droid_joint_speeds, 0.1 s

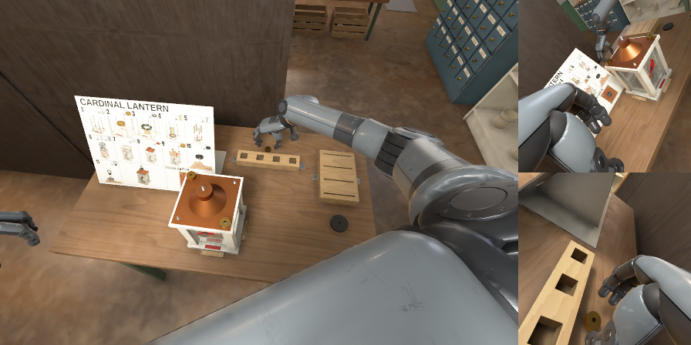R joints 35 43 -46 62 87 -43 -47, 632 -283 893, 0 0 -100, 67 75 0, 47, tips 17 15 123, 26 79 124, 6 79 125, -13 40 67. L joints 94 124 -122 120 -47 46 104, 386 329 1168, -1 1 -100, -50 87 1, 45, tips 17 -16 123, 26 -77 125, 6 -77 125, -13 -40 66. Torso joints 853. Base. Head -23 57. Camera 115 -27 1594, 50 -21 -84, -39 -92 0

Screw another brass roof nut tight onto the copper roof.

[0.04, -0.19, 0.02, -0.33, 0.07, 0.02, -0.25, 0.62, 0.000, 0.010, 0.000, 0.000, -0.010, 0.000, 0.000, -0.012, 0.000, 0.000, 0.000, 0.000, 0.00, -0.02, -0.01, -0.02, 0.01, 0.00, -0.01, 0.54, 0.000, 0.000, 0.000, 0.000, 0.000, 0.000, 0.000, 0.000, 0.000, 0.000, 0.000, 0.000, 0.000, 0.000, 0.000, 0.00, 0.00, 0.00]
